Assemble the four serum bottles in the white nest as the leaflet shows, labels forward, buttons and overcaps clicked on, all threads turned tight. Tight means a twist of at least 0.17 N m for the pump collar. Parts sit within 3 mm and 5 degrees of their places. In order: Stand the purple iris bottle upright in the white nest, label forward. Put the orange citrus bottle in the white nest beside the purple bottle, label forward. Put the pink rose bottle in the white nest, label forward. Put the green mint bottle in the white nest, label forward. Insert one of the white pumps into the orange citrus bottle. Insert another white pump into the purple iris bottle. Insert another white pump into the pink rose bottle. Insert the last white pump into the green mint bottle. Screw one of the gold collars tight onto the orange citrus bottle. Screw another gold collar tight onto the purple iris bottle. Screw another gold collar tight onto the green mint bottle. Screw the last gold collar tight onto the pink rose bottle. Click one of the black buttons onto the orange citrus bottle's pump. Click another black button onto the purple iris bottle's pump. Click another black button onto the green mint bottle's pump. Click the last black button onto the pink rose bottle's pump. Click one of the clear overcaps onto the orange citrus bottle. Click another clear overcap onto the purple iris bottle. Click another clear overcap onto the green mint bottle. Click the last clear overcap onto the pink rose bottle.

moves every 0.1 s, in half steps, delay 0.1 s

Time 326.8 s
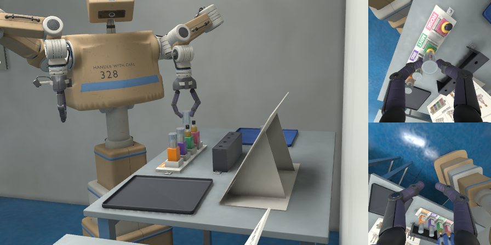C512 R389567624500600500482500598023t500480646i500520646e337484622 L496579669500600500597500524026t500522646i500479646e524489710

hold
hold
L500510504
L501520506
L503528505
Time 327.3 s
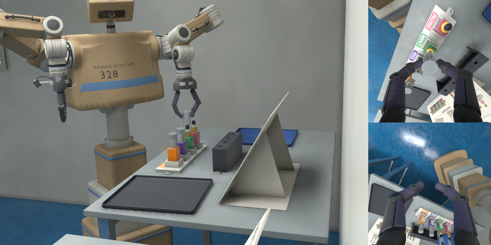C512 R389567624500600500482500598023t500480646i500520646e337484622 L496580669500600500597500524026t500522646i500479646e525489710

L502532503
L500530504
L500522504
hold
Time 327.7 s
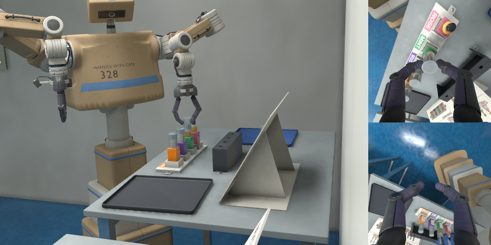C512 R389567624500600500482500598023t500480646i500520646e337484622 L496587669500600500597500524026t500522646i500479646e525494708

L499502503
hold
hold
L502506503t500483493i500523491
